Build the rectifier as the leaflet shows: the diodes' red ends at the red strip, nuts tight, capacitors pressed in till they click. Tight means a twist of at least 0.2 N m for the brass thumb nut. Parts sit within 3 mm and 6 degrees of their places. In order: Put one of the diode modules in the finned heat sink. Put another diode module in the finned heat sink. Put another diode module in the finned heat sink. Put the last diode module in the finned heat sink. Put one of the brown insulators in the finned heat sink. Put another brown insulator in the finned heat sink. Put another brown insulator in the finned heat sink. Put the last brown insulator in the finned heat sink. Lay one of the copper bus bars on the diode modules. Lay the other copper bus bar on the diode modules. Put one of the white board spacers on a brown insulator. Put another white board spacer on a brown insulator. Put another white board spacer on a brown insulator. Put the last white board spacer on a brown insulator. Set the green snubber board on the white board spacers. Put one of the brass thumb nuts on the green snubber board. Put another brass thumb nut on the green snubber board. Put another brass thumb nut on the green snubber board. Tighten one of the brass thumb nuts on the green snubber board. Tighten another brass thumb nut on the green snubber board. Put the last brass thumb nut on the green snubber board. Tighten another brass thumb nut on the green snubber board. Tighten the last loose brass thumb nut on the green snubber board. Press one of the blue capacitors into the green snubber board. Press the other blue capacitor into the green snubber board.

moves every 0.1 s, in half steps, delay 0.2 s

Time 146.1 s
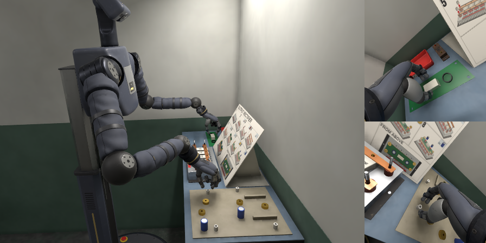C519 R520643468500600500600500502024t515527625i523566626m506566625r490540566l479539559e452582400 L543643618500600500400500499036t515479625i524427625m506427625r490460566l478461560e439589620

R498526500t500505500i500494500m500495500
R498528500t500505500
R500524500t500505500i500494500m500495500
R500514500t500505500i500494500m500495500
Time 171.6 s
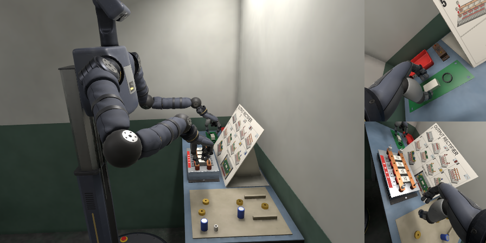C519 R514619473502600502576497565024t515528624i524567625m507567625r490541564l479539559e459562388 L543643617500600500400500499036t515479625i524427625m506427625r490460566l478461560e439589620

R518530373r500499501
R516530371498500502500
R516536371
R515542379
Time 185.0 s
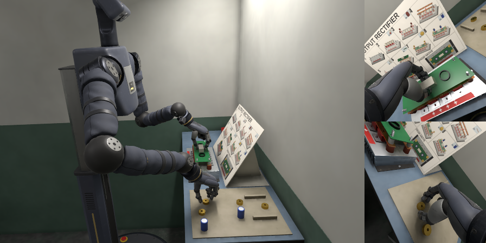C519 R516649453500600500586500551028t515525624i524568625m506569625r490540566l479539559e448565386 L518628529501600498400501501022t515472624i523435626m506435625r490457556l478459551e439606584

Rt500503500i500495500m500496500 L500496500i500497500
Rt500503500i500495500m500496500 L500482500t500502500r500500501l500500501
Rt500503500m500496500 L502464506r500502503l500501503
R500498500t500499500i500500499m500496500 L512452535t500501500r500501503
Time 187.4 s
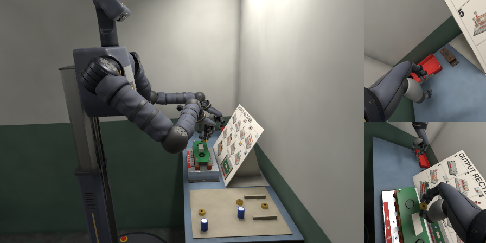C519 R523620542500600499567501574017t516529624i524560626m506562625r490542556l478542551e489580442 L549635621500600500400500500029t514475624i524431625m506431625r490460566l478461560e446584625

R502506538502496498500
R501506514502498498500
R500502506
hold
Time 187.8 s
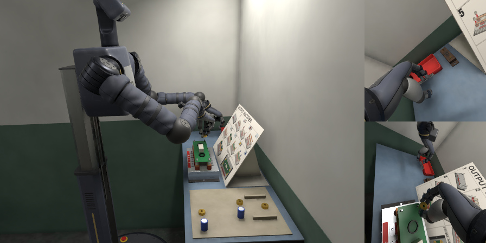C519 R524621555500600499563501577017t516529624i524560626m506562625r490542556l478542551e492578458 L549635621500600501400500500029t514475624i524431625m506431625r490460566l478461560e446584625

R502500500
hold
hold
hold
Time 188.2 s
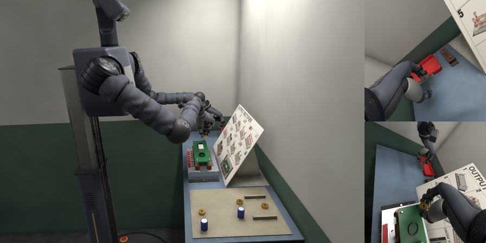C519 R524621556500600500563500577017t516529624i524560626m506562625r490542556l478542551e492578458 L549635621500600501400500500029t514475624i524431625m506431625r490460566l478461560e446584625

hold
R498500498
hold
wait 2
R502510500502500502500
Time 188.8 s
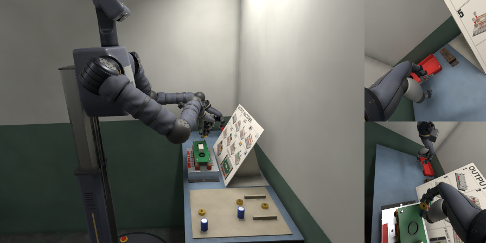C519 R524621556500600500563500577017t516529624i524560626m506562625r490542556l478542551e492578458 L549635621500600501400500500029t514475624i524431625m506431625r490460566l478461560e446584625

R502518502504500504500
R502520502504500504500
R500518500
R500514500502500502500
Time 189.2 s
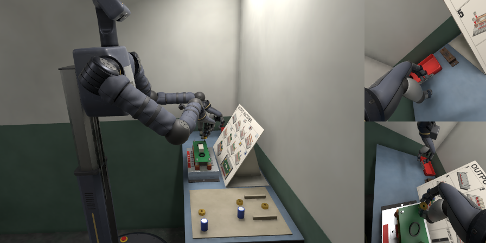C519 R525624556498600502563500577017t516529624i524560626m506562625r490542556l478542551e491579458 L549635621500600501400500500029t514475624i524431625m506431625r490460566l478461560e446584625

R500510500
R500510500
R500510500
Rt501515496r500501500
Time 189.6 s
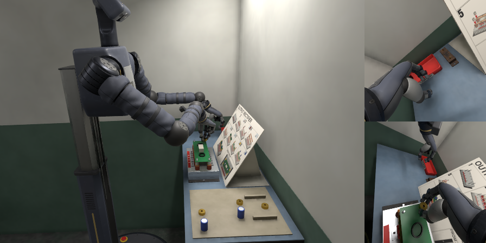C519 R525627556497600503563500577017t516529624i524560626m506562625r490542556l478542551e490580458 L549635621500600501400500500029t514475624i524431625m506431625r490460566l478461560e446584625

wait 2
R500502498t501508498i499495498m500497499
R500500498t500501500i500501500m500501500r500499500 L500500500
Rt500499500i500502500m500502500
Rt500497500i500503500m500503500
Rt500496500i500503500m500503500
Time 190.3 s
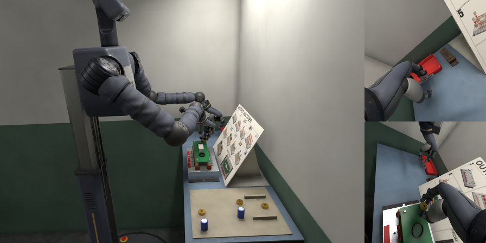C519 R525628556497600503563500577019t515528624i524561626m506563625r490543556l478542551e490581458 L549635621500600501400500500029t514475624i524431625m506431625r490460566l478461560e446584625

R500498500t500493500i500511500m500507500r500499502l500499501
R500482498t500495500m500507500l501497503
R500464492i500507500r500499506l500499504
R504456462r500499504l500499503
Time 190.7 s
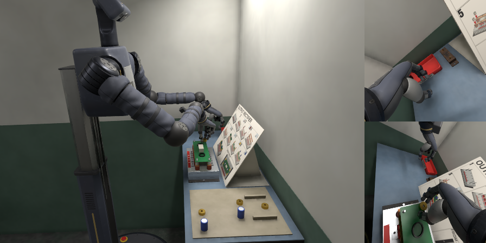C519 R525627556497600503563500577032t515522624i524569626m506569625r490541557l478541551e490581458 L549635621500600501400500500029t514475624i524431625m506431625r490460566l478461560e445584625

R505458428m500501500l500499506e511482430
R509478394498500498500r500500502
R512500374
R510514368r500500502l501500501
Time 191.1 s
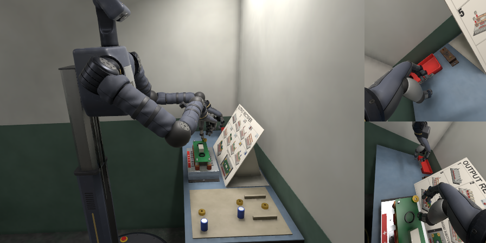C519 R526618541498600502563500577037t515520624i524573626m506572625r490540562l478539558e491577443 L549635622500600500400500500029t514475624i524431625m506431625r490460566l478461560e445584625

R510520370r500500502
R512522372
R512522372498500500500r500500502e458468400
R512522372
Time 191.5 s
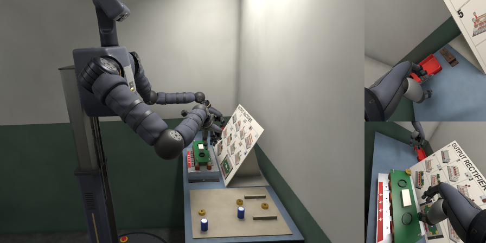C519 R528622516498600502563500577037t515520624i524573626m506573625r491540564l479539559e485576424 L549635621500600500400500500029t514475624i524431625m506431625r490460566l478461560e446584625

R514522370
R518522371498500500500
R524520373498500498500
R536520377
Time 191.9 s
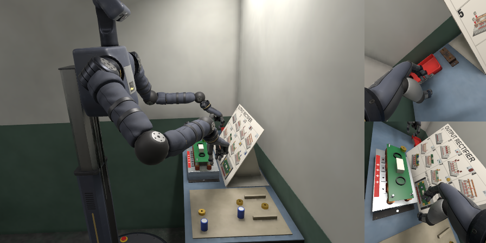C519 R531626487499600501563500577037t515520624i524573626m506573625r491540566l479539559e475569403 L549635621500600501400500500029t514475624i524431625m506431625r490460566l478461560e445584625

R549520382
R571516395
R588516410
R605516433498500500500
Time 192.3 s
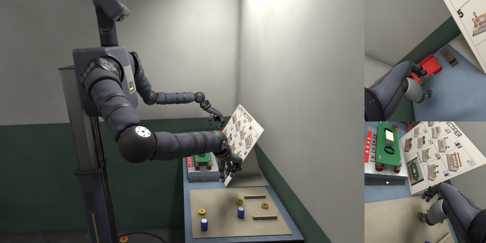C519 R540631460499600501564500577037t515520624i524573626m506573625r491540566l479539559e467561392 L549635621500600501400500500029t514475624i524431625m506431625r490460566l478461560e445584625

R614520451498500498500
R600534466
R575548475
R541546486
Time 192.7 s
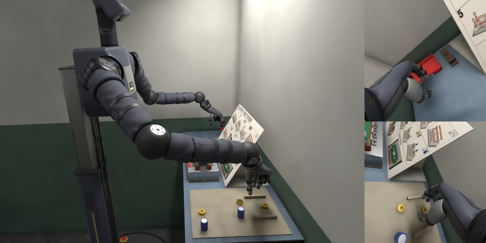C519 R564635446500600501564500577037t515520624i524573626m506573625r491540566l479539559e477563401 L549635621500600501400500500029t514475624i524431625m506431625r490460566l478461560e445584625

R514534495
R502520500
R500510500
R500506500
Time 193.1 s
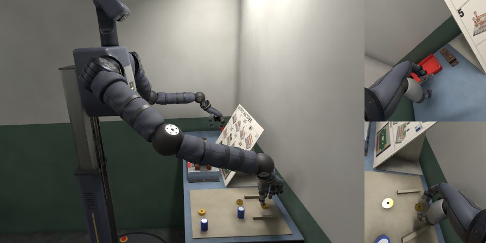C519 R572644443500600500564500577037t515520624i524573626m506573625r491540566l479539559e486568414 L549635621500600501400500500029t514475624i524431625m506431625r490460566l478461560e445584625

hold
R500500502 L500500502
hold
R500502498t500504500i500494500m500496500
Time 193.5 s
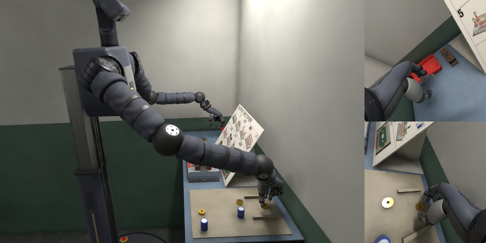C519 R572645443500600500564500577037t515520624i524573626m506573625r491540566l479539559e486568415 L549635621500600501400500500029t514475624i524431625m506431625r490460566l478461560e445584625

R500512498t500505500 L500500498
R500520502t500505500i500494499m500496500
R500524502t500504500i500493499m500496500
R500520500t500504500m500496500
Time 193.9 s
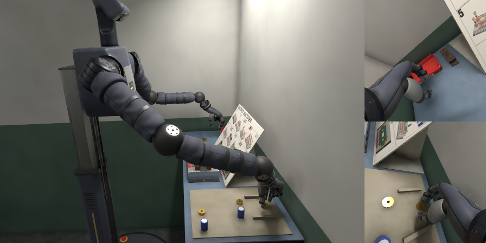C519 R572647443500600500563500577029t515524624i524568626m506569625r491540566l479539559e486569416 L549635621500600501400500500029t514475624i524431625m506431625r490460566l478461560e445584625

R498512500t500504500i500496500m500496500
Rt500505500i500502500m500496500
Rt499500500m500496500
Rt500502499i500499500m500499500
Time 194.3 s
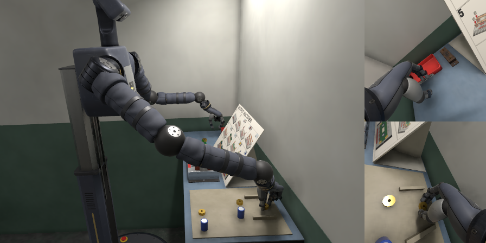C519 R572650443500600500564500577020t515528625i524562625m506565625r491540566l479539559e487571419 L549635621500600501400500500029t514475624i524431625m506431625r490460566l478461560e446584625

R500498500t500508497i499495499m500497498r499500499l500500499
R500492500t501515495i499492498m500495497r500500497l500500497
R500480500t501516496i499493498m500493497r500500497l501500497e499486482
R496464502t501511498i499494499m500494498r500500497
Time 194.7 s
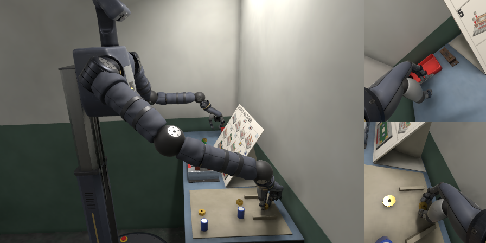C519 R572650443500600500563500577018t515530624i524562625m506564625r490540565l479539559e486571418 L549635621500600501400500500029t514475624i524431625m506431625r490460566l478461560e446584625

R485442511t501508498i499496499r500500497l501501497
R467426529
R442430551t501510497i499495498r500500497l500500498
R419446570t501512497r500500497l500500498
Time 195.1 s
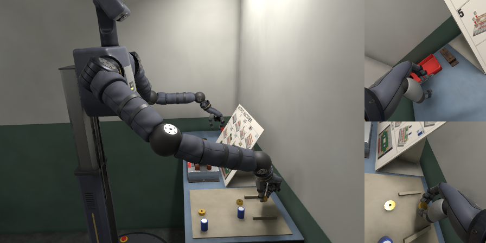C519 R569640445500600500564500577017t515530624i524562625m506564625r490540561l479539555e484567411 L549635621500600501400500500029t514475624i524431625m506431625r490460566l478461560e446584625

R408466584t501514496i499494498m500494497
R406480590m500493497r499501498l500501498
R412484596
R421484601l500501499e502508506
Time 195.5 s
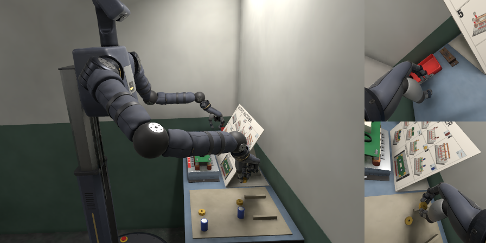C519 R549629464501600499564500577017t516530624i524562625m506564625r490540558l479540552e474561397 L549635621500600501400500500029t514475624i524431625m506431625r490460566l478461560e446584625

R429484607r500501499l500501499
R437482611
R443482616
R449480618r500502499l500501500
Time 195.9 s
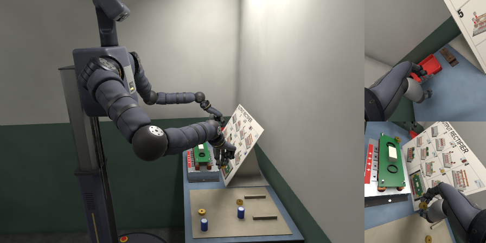C519 R534626484501600500563500577017t516530624i524562625m507564625r490541557l478541551e475563399 L549635621500600501400500500029t514475624i524431625m506431625r490460566l478461560e446584625

R455480620t500511497i499495499m499494498
R460480622t500510497i499496499m499495498
R462480622t500509498e540528598
R464482623e537522604
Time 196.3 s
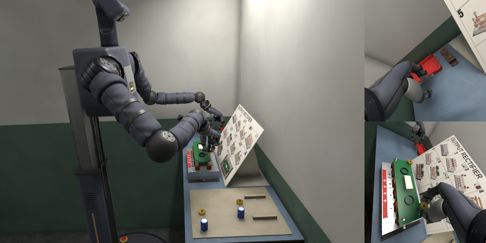C519 R523621514500600500564500577017t515530624i523562625m506564625r490543556l478542551e483575418 L549635621500600501400500500029t514475624i524431625m506431625r490460566l478461560e446584625

R464482623i500496499
R465484621
R467494609t500510497
R472504589
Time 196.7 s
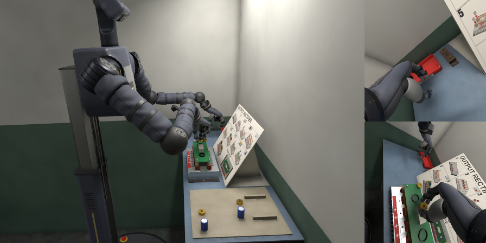C519 R516618538500600500564500577018t515530624i524562625m506564625r490543556l478542551e489578436 L549635621500600501400500500029t514475624i524431625m506431625r490460566l478461560e446584625

R484512555t500512496i499495498m500494498
R493516526t500513496i499494498
R496514508t500511497 L500498498
R498510502t501509498i499496499m500495498
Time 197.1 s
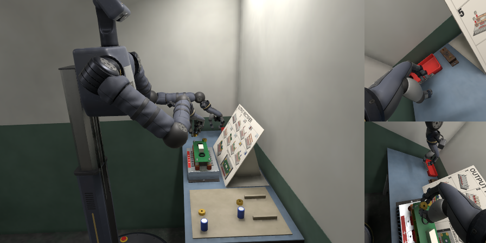C519 R511620555500600499564500577017t515531624i524561625m506564625r490543556l478542551e489582456 L549635621500600501400500500029t514475624i524431625m506431625r490460566l478461560e446584625

hold
hold
hold
hold
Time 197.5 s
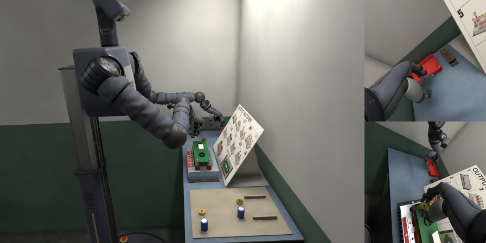C519 R510621555500600500564500577017t515530624i524562625m506564625r490543556l478542551e488582456 L549635621500600501400500500029t514475624i524431625m506431625r490460566l478461560e446584625

hold
R500500500e504490500 L500500500
Re502486498 L500502500e500492496
Re494484500 Le500486492
Re490480500 Le500480490
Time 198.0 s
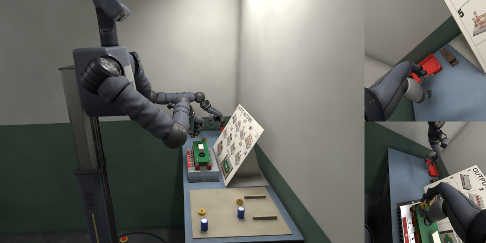C519 R510621555500600500564500577017t515530624i524562625m506564625r490543556l478542551e489581456 L549635621500600501400500500029t514475624i524431625m506431625r490460566l478461560e446584625

Re490476500 Le501476488
Re488476499 Le503474488
Re488476499 Le502474490
Re492478500 L500500500e502478490
